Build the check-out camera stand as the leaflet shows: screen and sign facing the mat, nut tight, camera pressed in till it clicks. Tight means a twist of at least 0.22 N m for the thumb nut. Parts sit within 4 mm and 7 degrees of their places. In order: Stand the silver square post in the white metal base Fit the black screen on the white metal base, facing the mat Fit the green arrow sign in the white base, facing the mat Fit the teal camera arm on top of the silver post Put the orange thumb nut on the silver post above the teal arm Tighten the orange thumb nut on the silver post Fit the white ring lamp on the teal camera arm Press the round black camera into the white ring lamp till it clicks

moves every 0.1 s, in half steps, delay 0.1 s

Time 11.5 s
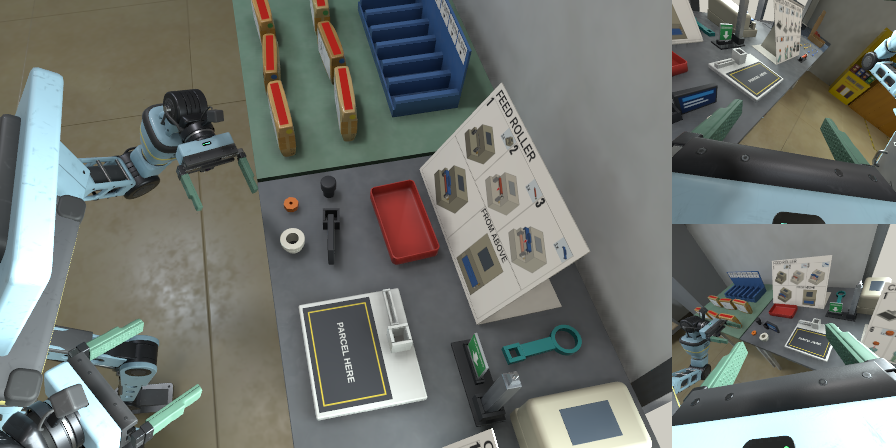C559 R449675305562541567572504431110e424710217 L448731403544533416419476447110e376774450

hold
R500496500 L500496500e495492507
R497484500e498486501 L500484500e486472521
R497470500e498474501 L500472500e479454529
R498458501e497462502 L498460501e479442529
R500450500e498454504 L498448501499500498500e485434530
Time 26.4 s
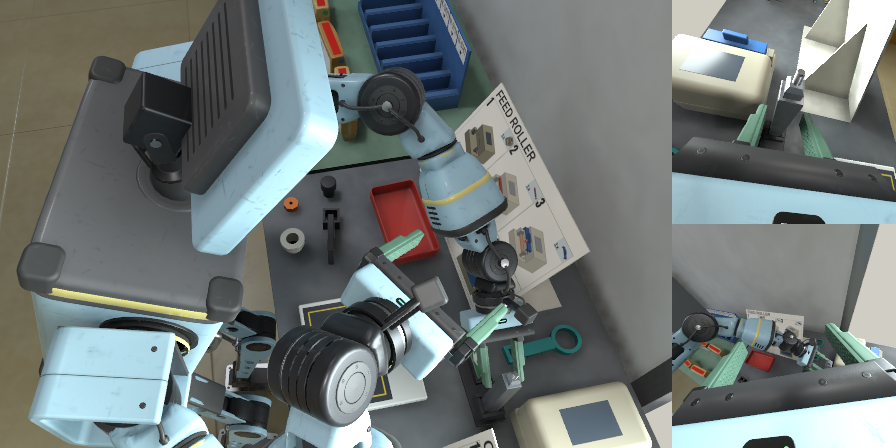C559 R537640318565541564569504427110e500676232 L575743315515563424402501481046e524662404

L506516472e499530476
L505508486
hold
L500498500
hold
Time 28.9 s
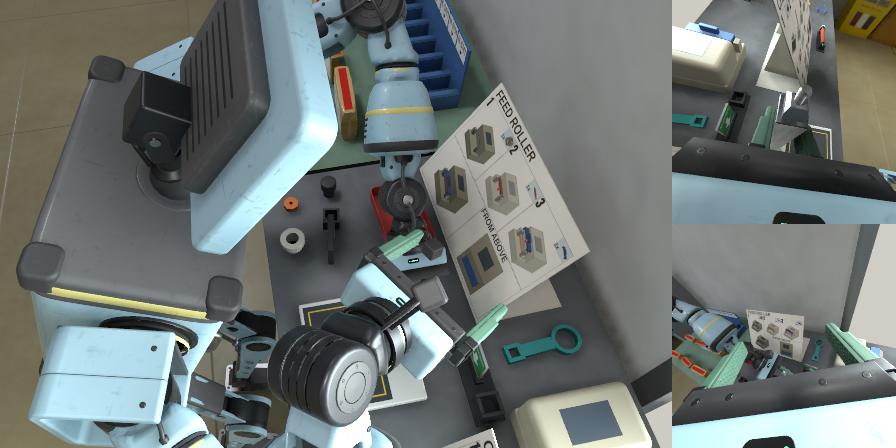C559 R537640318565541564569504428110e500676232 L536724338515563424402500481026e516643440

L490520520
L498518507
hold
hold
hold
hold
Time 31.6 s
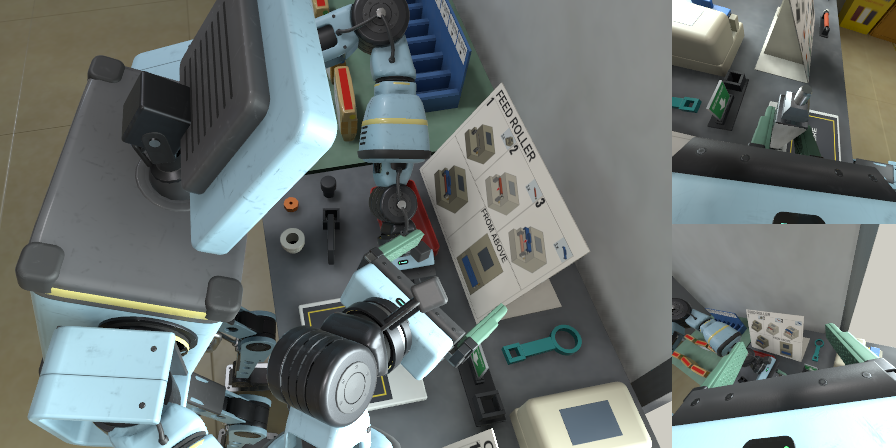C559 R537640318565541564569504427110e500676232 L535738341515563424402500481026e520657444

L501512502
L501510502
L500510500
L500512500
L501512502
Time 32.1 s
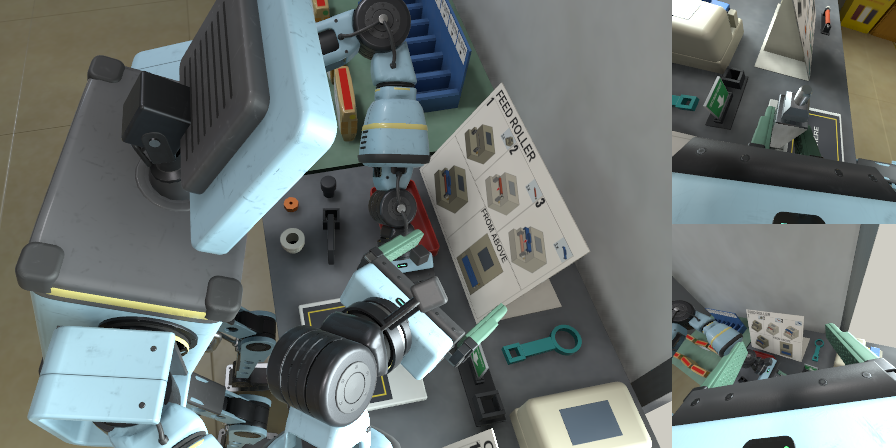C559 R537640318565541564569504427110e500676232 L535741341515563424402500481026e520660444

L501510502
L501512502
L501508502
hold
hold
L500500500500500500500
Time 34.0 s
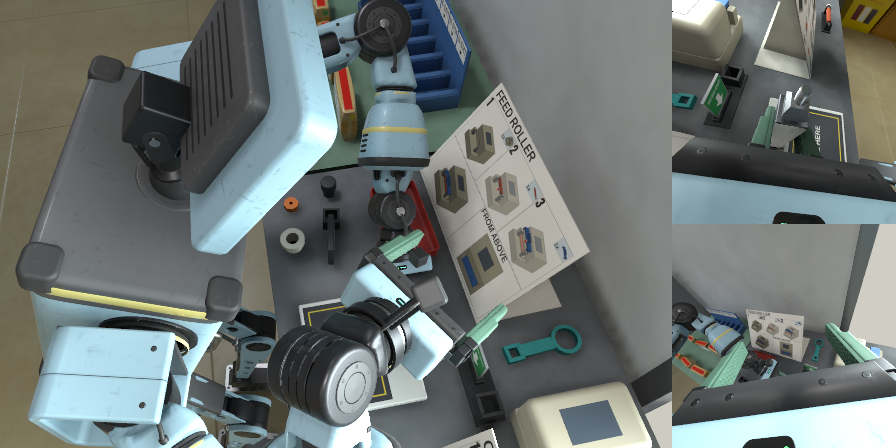C559 R537640318565541564569504427110e500676232 L535743341515563423402500481026e521662444

hold
hold
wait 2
R494516515498496501460 L496492518
R488534530496492501460 L494484541502498499540
R480552546494488502460 L492472565500498500540
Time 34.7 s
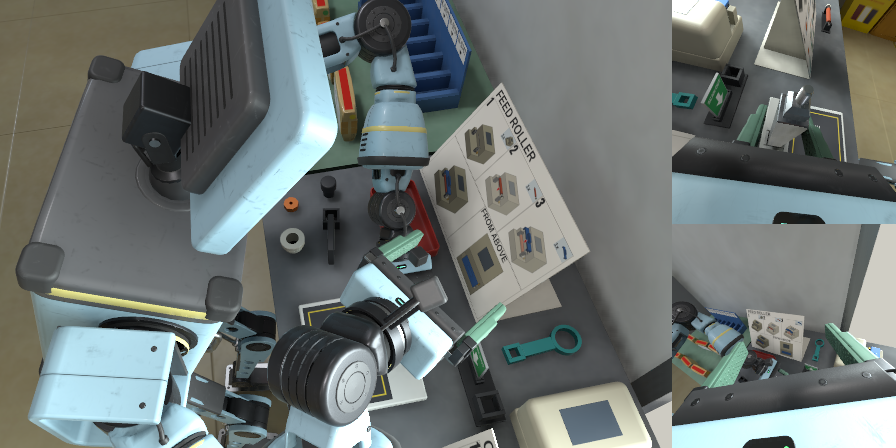C559 R536643320564542565570504429095e501677233 L534742344515563424402500481047e519660448

R474566558492486503473 L490466581500500500540
R472574565491484502500 L492466593500500500529
R472574565491484502500 L497472594
R480556546492488503500 L500482568
R488534527 L499490541
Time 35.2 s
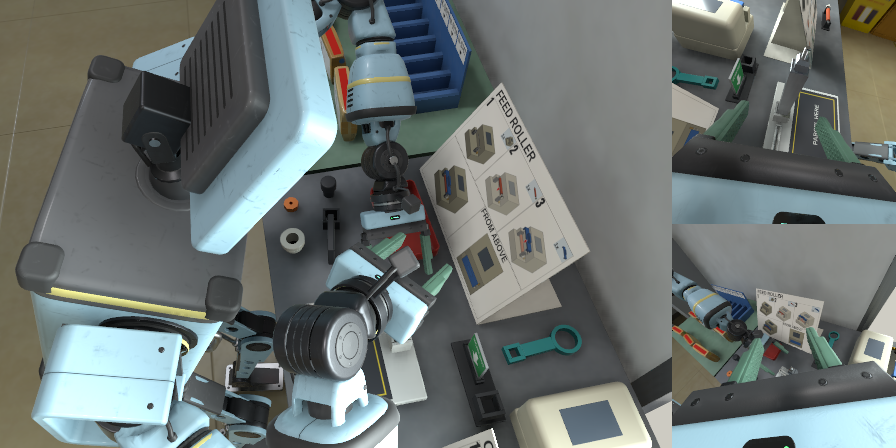C559 R529661336553548570579500439061e505684239 L533734366516563424402501480094e505651467

R492522516498496501500 L501494527
R492520516497494500500 L501494527
R492522519496494501500 L502494529
R492522519497494502500 L501492527e479498522
R492522519498496501500 L499492528e473508531
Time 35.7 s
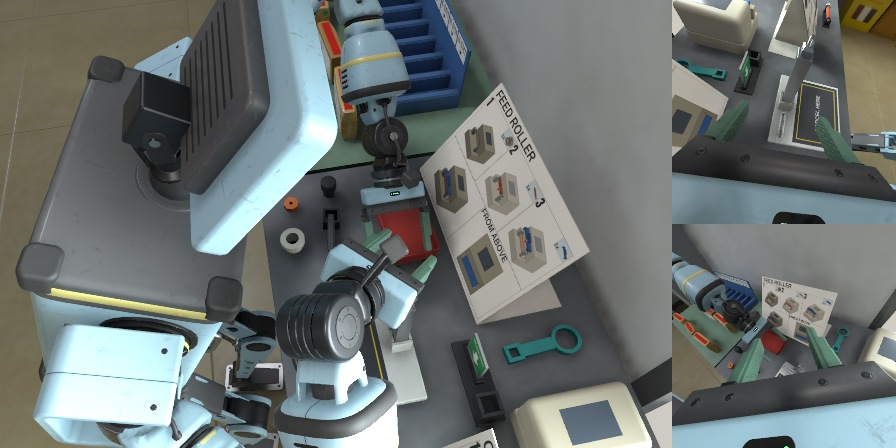C559 R526667341549551571582500443061e507687242 L533732375516563424402501480094e500648472

R486540534496492501500 L501486550500502500500e452518553
R476564554491486502500 L501480583e423526573
R472578565491484502500 L501476601e403540581
R472582568491482505500 L502474603e397556576
R471582563490482503500 L503474594e404560560
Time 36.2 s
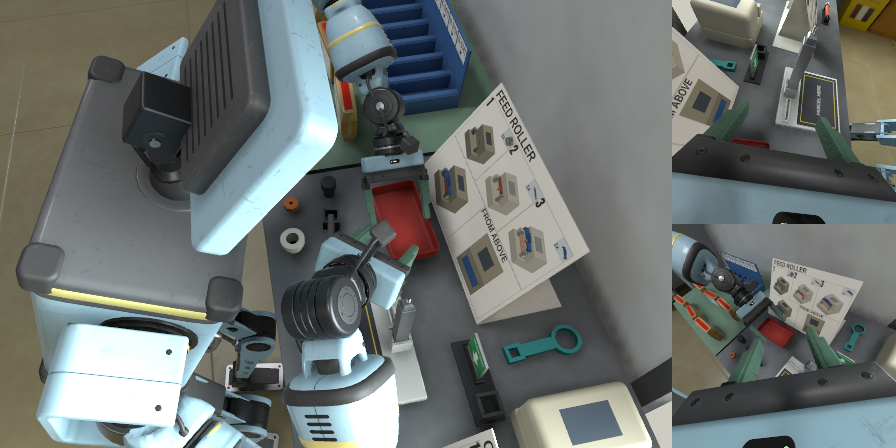C559 R522681352542555572587498451061e511693249 L533727391515563424402500481094e484654487

R473586559490484503500 L501480583e419562546
R474586558492482503500 L502482564e441548528
R473586557492482503500 L502490544e464528516
R474590554490484503500 L501494524e482516509
R476588554490484503500 Le494506505
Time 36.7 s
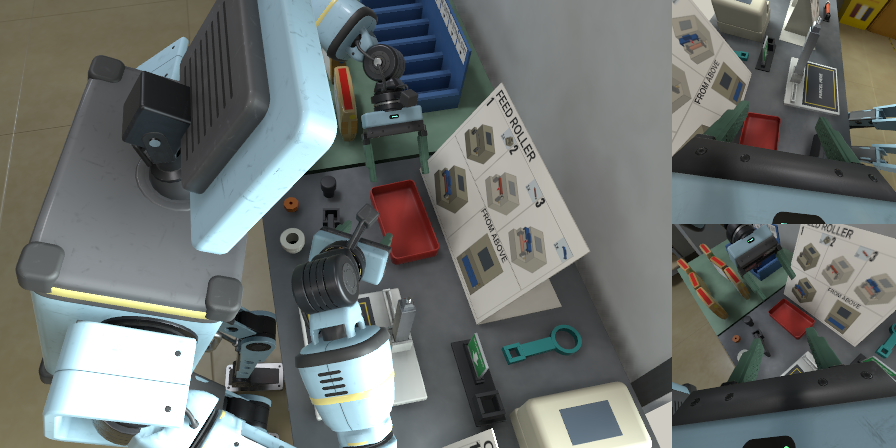C559 R514704369527562573594497467061e513706261 L533722412515563424402500481094e464668497

R474588554490482503500
R474588554491482502500
R475588553492482503500
R475588553491484505500
R475590553490484503500e491524543
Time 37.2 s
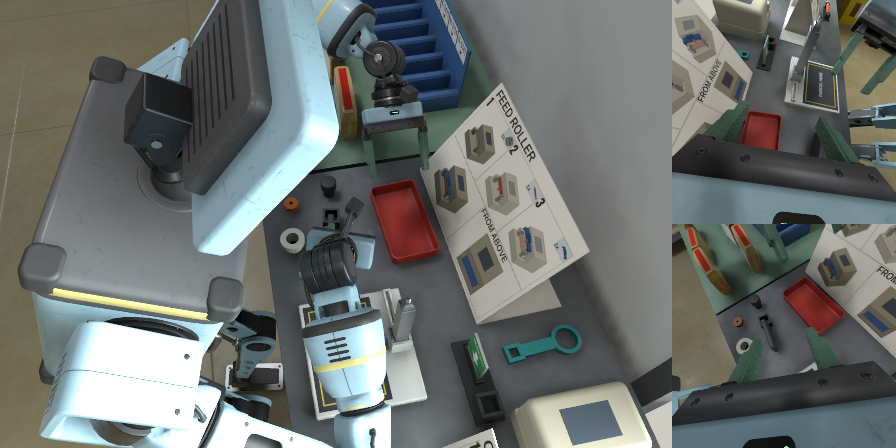C559 R506731385512570570599498485061e511719276 L533722413515563424402500481094e463669498

R475588553491482502500
R477580549492484503500
R478572540492486503500
R483552531494490502500
R489534521496494501500
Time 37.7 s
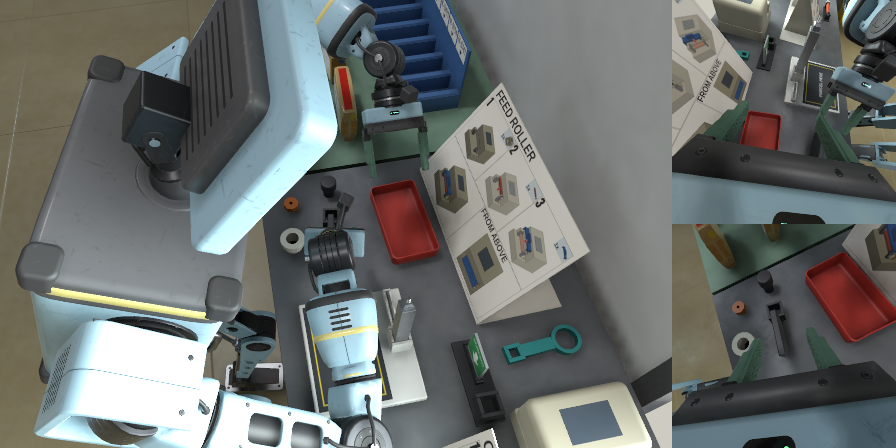C559 R499753398500576565600500500061e508725287 L533722413515563424402500481094e463668498

R496518511
R500508503500498500500
hold
hold
hold
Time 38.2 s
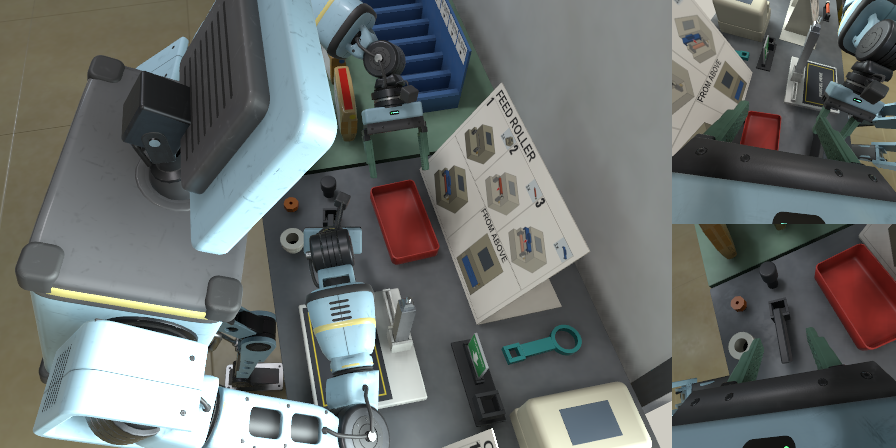C559 R498756400499577564600500502061e508725289 L533722413515563424402500481094e463668498

R496516508
R494534518500500500479
R491546525499498498500
R493552526
R494552525
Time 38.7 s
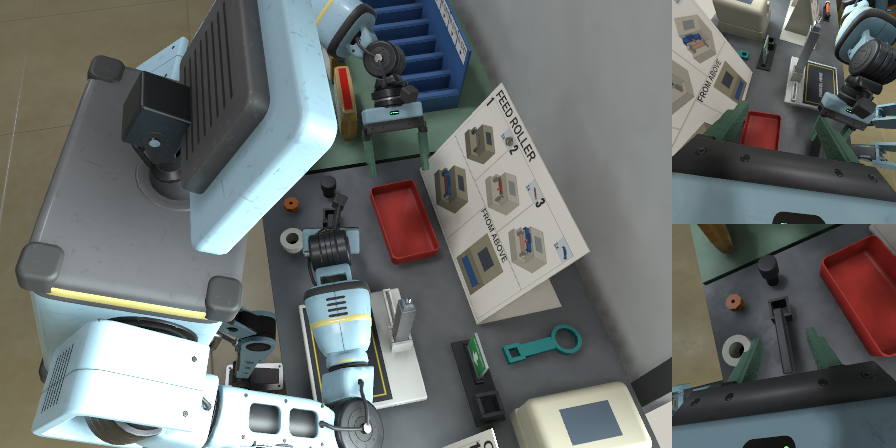C559 R497766405499577564600499503061e505729293 L533722413515563424402500481094e463668498

R496546521
R500536516
R499524511
R501510504
hold
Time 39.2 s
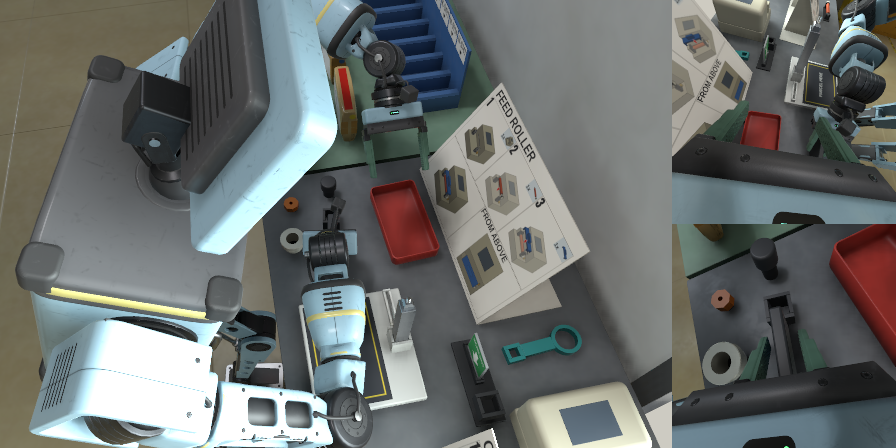C559 R496774409499577564600499503040e501732297 L533722413515563424402500481094e463668498

R500500500
hold
R500500500500500500461
R500500500
hold
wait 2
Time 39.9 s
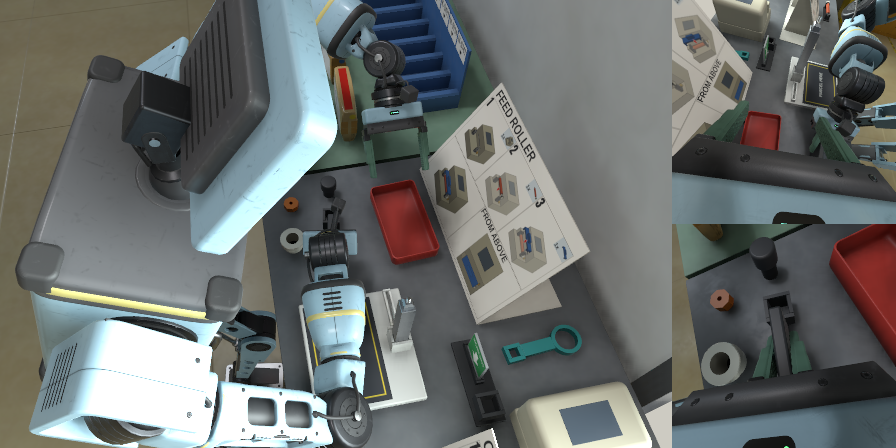C559 R496774409499577564600499503014e501732297 L533722413515563424402500481094e463668498

hold
R500496500
R500480497e512488499
R502458493
R506442475500498500500
R509430457
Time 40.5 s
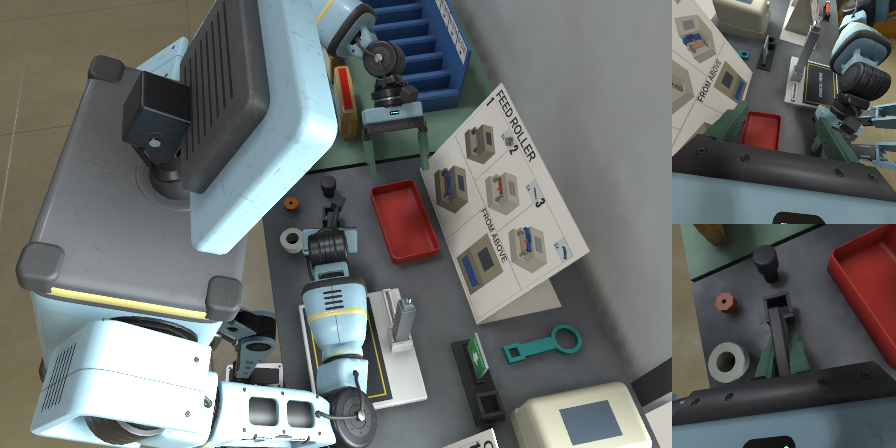C559 R497768408499577564600499503014e505729294 L533722413515563424402500481094e463668498

R511424443500496500500
R513424436500494500500
R514426433
R514424433501496502500e522452437
R514424433501494502500
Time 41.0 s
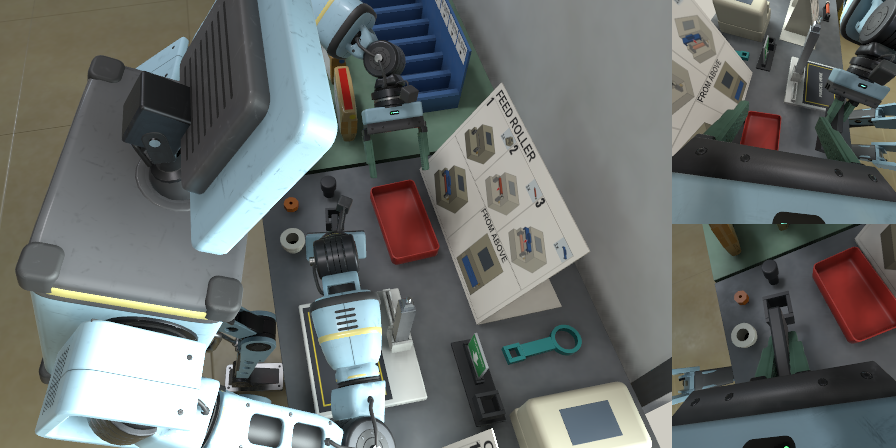C559 R500748391497577564600499506014e511718278 L533722413515563424402500481094e463668498

R515424432500494500500
R517426431500496500500
R521428430500496500500
R528432429500494500500
R534438427500494500500
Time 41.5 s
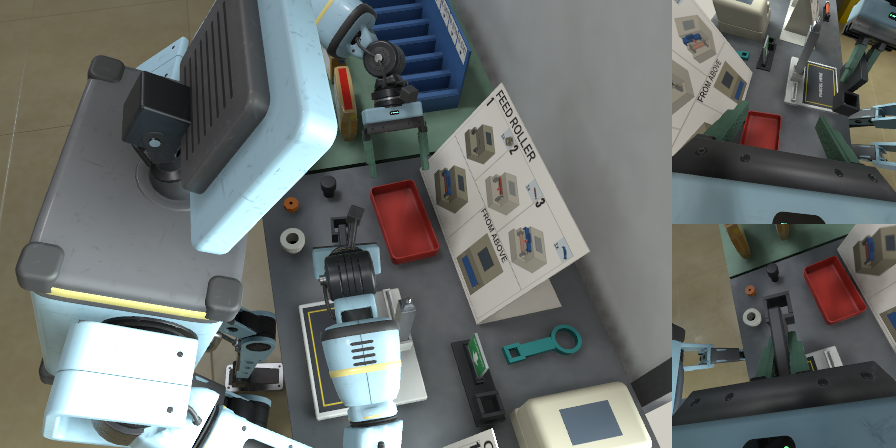C559 R505728372494577564599499511014e513705261 L533722413515563424402500481094e463668498

R543446425501496502500
R550450425501496502500
R556458426500496500500
R560464427500494500500
R563468428
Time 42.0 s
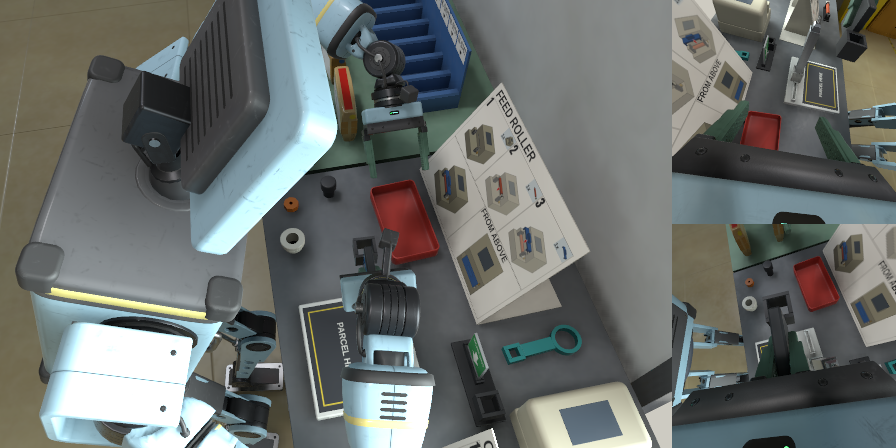C559 R518715352491577564599499515014e507697244 L533722413515563424402500481094e463668498

R563470428500496500500
R556478436500496500500
R548486447
R530504467e491494489
R515518483e494498492
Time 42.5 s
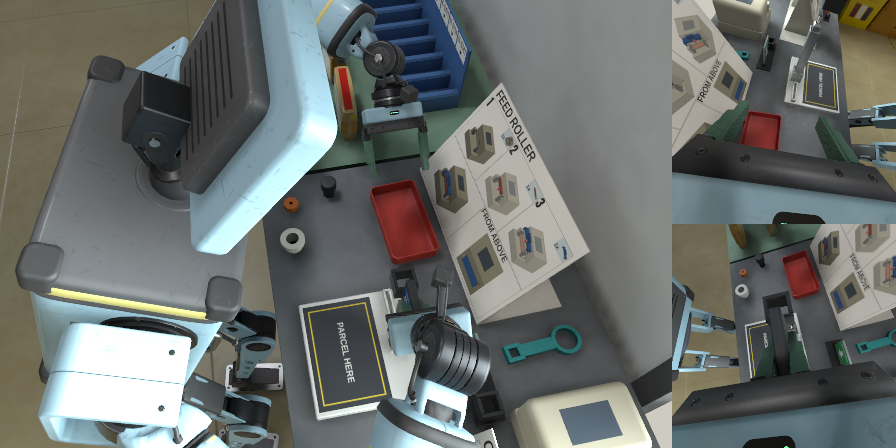C559 R533709336488576564598500518014e503694238 L533722413515563424402500481094e463668498

R505514496500498500500
R502504499
hold
hold
hold
R498504501
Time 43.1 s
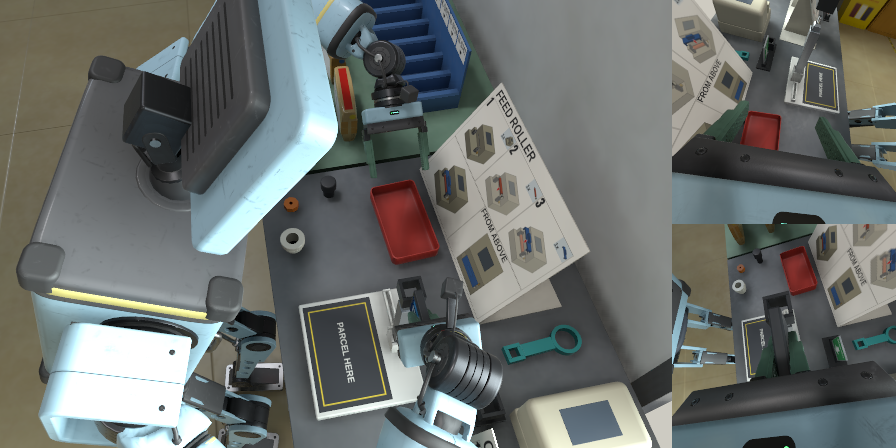C559 R535711334488576563598500519014e502694237 L533722413515563424402500481094e463669498

R498508501497500500500
R500510503
R500508503499500498500
R498510501499500498500
R500512500
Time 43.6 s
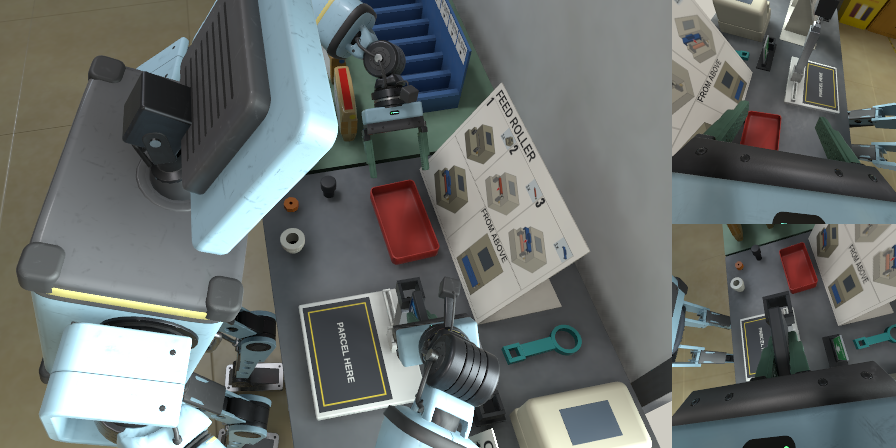C559 R534714334488578562598499519014e502695237 L533722413515563424402500481094e463669498

R500512500
R500510500
R500510500
R500510500
R500510500
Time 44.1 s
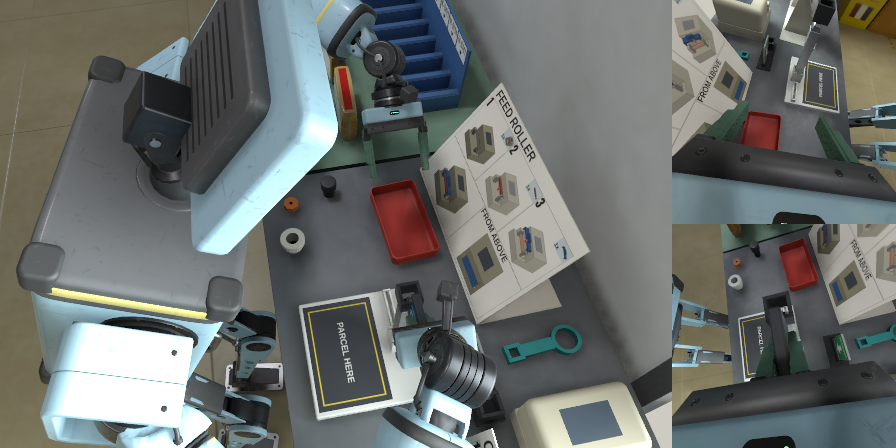C559 R534717334488578562598499519014e501696237 L533722413515563424402500481094e463669498

R500512500
R500512500
R500510500
R500510500
R500510500
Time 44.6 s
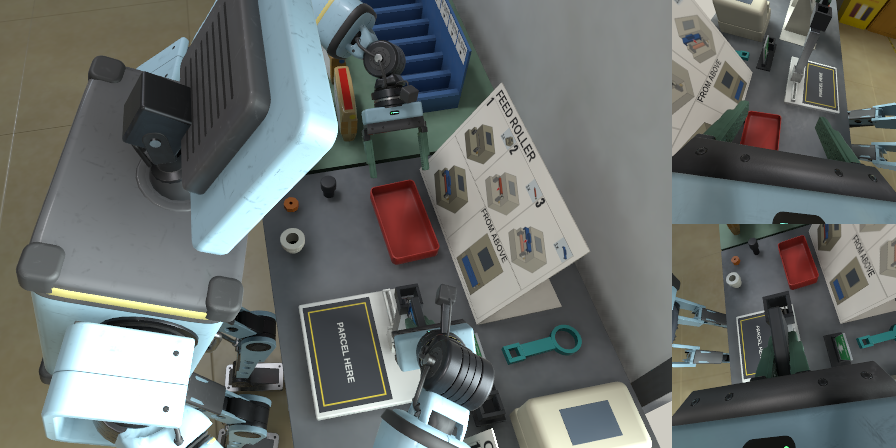C559 R534720334488578562598499519014e501698237 L533722413515563424402500481094e463669498

R500510500
R502510499
R502510499
R500510500
R500512500
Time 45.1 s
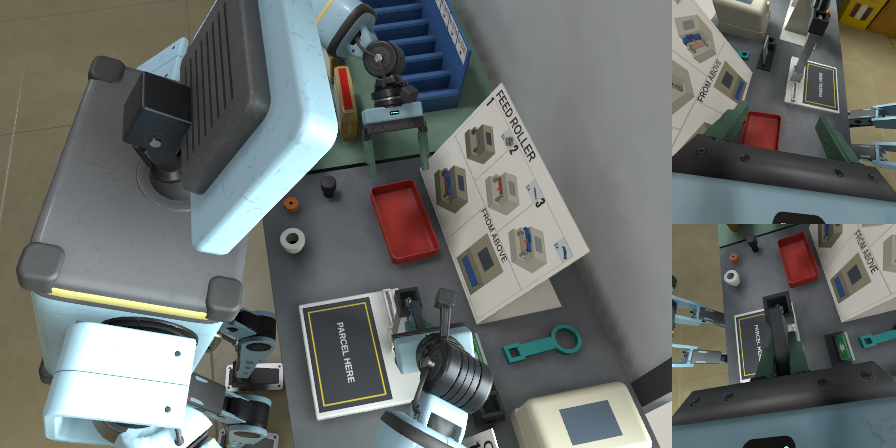C559 R534723334488578562598499519014e500699237 L533722413515563424402500481094e463669498

R499510498
hold
hold
R500510500
R501522502
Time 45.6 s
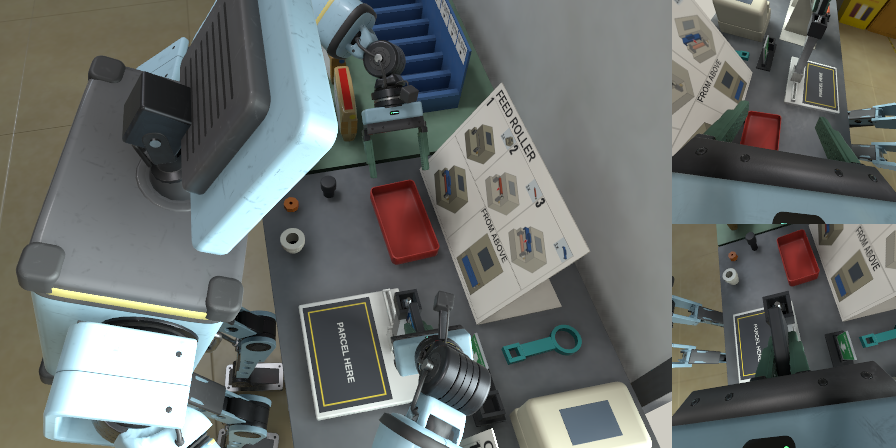C559 R534725334488578562598499519014e500700237 L533722413515563424402500481094e463669498

R501532502
R500540500
R500548500
R502554499
R502554499
